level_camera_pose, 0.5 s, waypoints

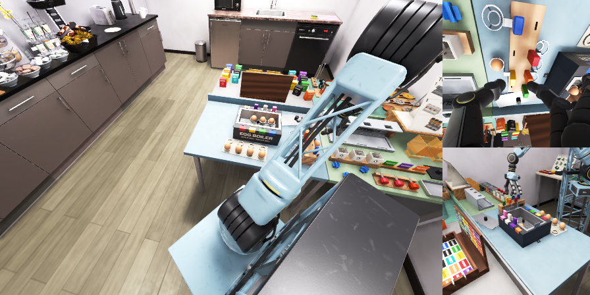R 557 657 667, -7 95 30, -97 -13 19, 42, tips 0 -34 176, 30 124 157, 0 31 178, -30 124 157. Camera 1583, 0 77 64, 100 0 0
R639664417493595530403487519042t500500500i500500500m500500500r500500500

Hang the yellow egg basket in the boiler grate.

R641666420489599511403486521029t500507500m500492500r500500501
